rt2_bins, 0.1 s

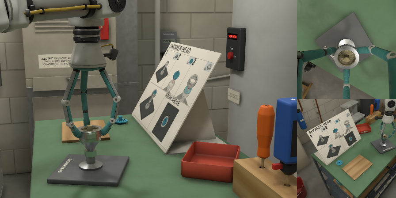R 536 -329 943, 0 0 -100, 4 -100 0, 52, tips 0 -32 199, 28 17 199, -29 17 199. Camera 403 -1213 1212, 29 93 -22, 95 -30 0

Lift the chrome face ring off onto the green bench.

0 128 128 128 129 127 168 200 128 128 128 128 128 128 128 128 128
